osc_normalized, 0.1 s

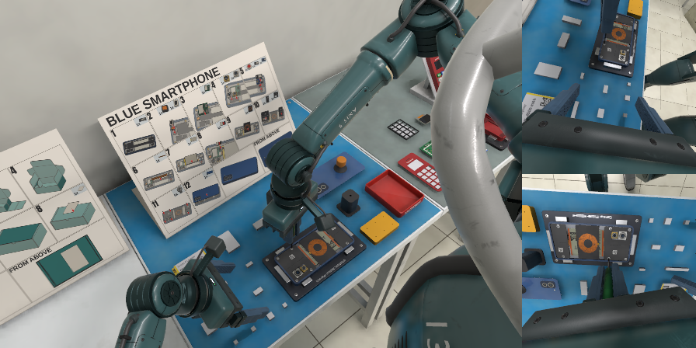R 398 -134 884, 0 0 -100, -2 100 0, 12. L 401 8 866, -16 -62 -76, -97 25 0, 100. Base. Camera 151 191 1525, 46 -48 -75, -77 -64 -7

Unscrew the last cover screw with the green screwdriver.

[0.001, 0.003, 0.000, 0.001, -0.001, 0.346, 1.00, 0.000, 0.000, 0.000, 0.000, 0.000, 0.000, -0.82, 0.000, 0.000, 0.000]
